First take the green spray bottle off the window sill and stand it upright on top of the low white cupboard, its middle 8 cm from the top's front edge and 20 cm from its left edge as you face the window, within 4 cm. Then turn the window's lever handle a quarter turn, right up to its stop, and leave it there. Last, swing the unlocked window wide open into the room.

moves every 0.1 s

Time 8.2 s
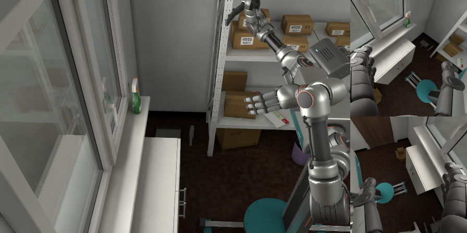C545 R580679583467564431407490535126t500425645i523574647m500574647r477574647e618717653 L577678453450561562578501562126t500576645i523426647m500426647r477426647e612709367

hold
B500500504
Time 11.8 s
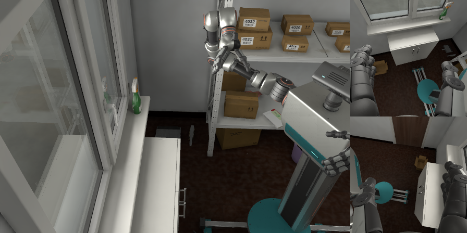C545 R561699524506564424402490484126t500425645i523574647m500574647r477574647e559737605 L625698410426561528537501593126t500576645i523426647m500426647r477426647e699728353

R500518500e500518498 L500518500e498519501
R500510500e499512496 L500511501e497513501
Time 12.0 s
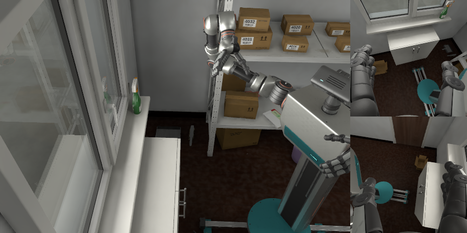C545 R561704524506564424402490484126t500425645i523574647m500574647r477574647e559741605 L625702410426561528537501593126t500576645i523426647m500426647r477426647e699732353

R500503500
hold
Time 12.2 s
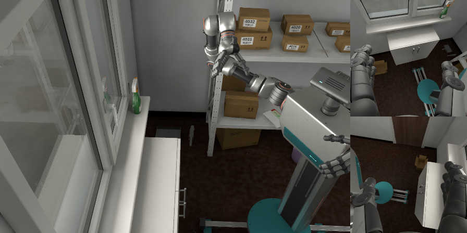C545 R561704524506564424402490484126t500425645i523574647m500574647r477574647e559742604 L625703410426561528537501593126t500576645i523426647m500426647r477426647e698734353

L501500500
hold
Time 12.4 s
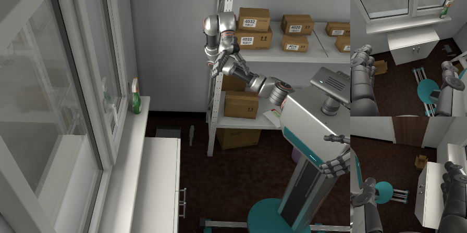C545 R561704524506564424402490484126t500425645i523574647m500574647r477574647e559742604 L625703410426561528537501593126t500576645i523426647m500426647r477426647e698733353

hold
R494504501500506496500t500504500i500496500m500496500r500496500
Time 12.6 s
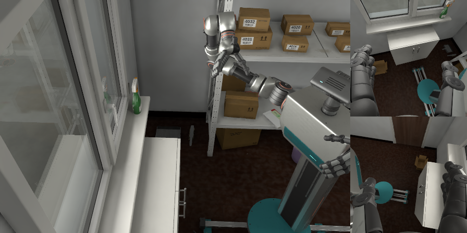C545 R561704524506564424402491485126t500425645i523573647m500573647r477573647e559742604 L625703410426561528537501593126t500576645i523426647m500426647r477426647e698733353

R488509503500513490500t500505500i500495500m500495500r500495500
R482513505500519485500
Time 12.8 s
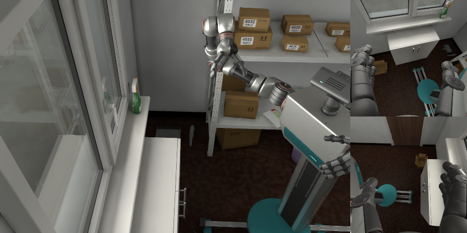C545 R558707525503564423400500497122t500429645i523569647m500569647r477569647e560744606 L625703410426561528537501593126t500576645i523426647m500426647r477426647e698733353

R477516507499525481500t500503500i500496500m500496500r500496500
R474518509499528479500t500503500
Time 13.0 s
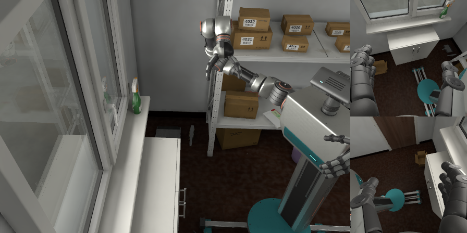C545 R552711527497563423403516517119t500430645i523567647m500567647r477567647e562746610 L625703410426561528537501593126t500576645i523426647m500426647r477426647e698733353

R473519510499529479500t500502501i500499500m500499500r500499500
R472520510498529479500t500509502i500496501m500496501r500496501
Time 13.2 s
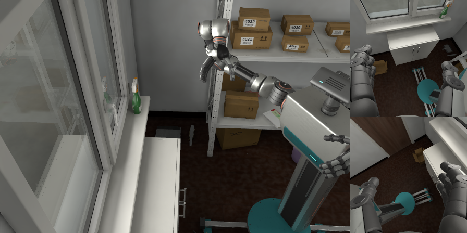C545 R546715529490564423413532538117t500432646i523566647m500566647r477566647e564748614 L625703410426561528537501593126t500576645i523426647m500426647r477426647e698733353

R472520511497529479500t500501500i500501500m500501500r500501500
R472520512496529480500t500505501i500497501m500497501r500497501
